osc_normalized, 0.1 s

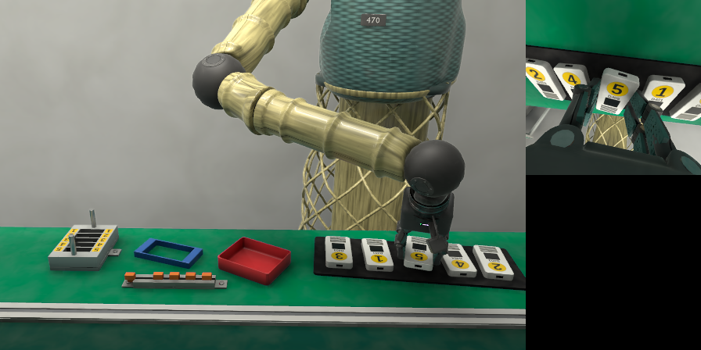R 589 193 801, -50 -3 -87, 6 -100 0, 50. Base. Camera 1419 215 1257, -86 -36 -37, -38 92 0

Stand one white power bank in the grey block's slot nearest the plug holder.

[0.026, -0.081, 0.069, 0.020, -0.052, 0.007, 0.27, 0.000, 0.000, 0.000]
